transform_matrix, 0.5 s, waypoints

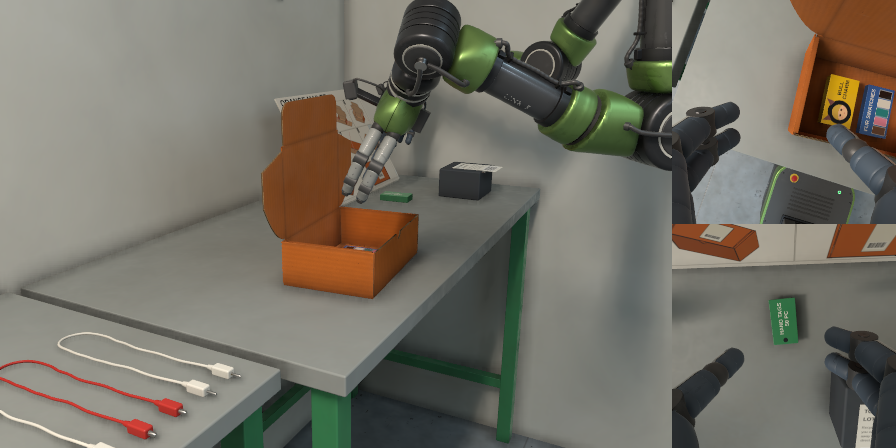R 646 -309 157, 15 1 -99, 6 -100 0, 64, tips 0 -41 145, 12 40 147, -12 41 147. L 425 340 195, 42 8 -90, 24 -97 3, 69, tips 0 44 145, 12 -43 147, -12 -43 147. Base. Camera 31 1138 387, 46 -84 -28, -88 -48 -1
right matrix: 0.986 0.060 0.153 0.646 0.059 -0.998 0.011 -0.309 0.153 -0.002 -0.988 0.157; gripper: 0.064; thumb: 0.000 -0.041 0.145; index: 0.012 0.040 0.147; middle: -0.012 0.041 0.147
left matrix: 0.874 0.237 0.425 0.425 0.226 -0.971 0.076 0.340 0.430 0.030 -0.902 0.195; gripper: 0.069; thumb: 0.000 0.044 0.145; index: 0.012 -0.043 0.147; middle: -0.012 -0.043 0.147
base: 0.000 0.000 0.000

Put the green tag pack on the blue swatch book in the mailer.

right matrix: 0.986 0.052 0.157 0.647 0.052 -0.999 0.002 -0.309 0.157 0.006 -0.988 0.074; gripper: 0.068; thumb: 0.000 -0.043 0.145; index: 0.012 0.042 0.147; middle: -0.012 0.043 0.147
left matrix: 0.874 0.237 0.424 0.425 0.226 -0.971 0.077 0.339 0.430 0.029 -0.902 0.195; gripper: 0.070; thumb: 0.000 0.045 0.145
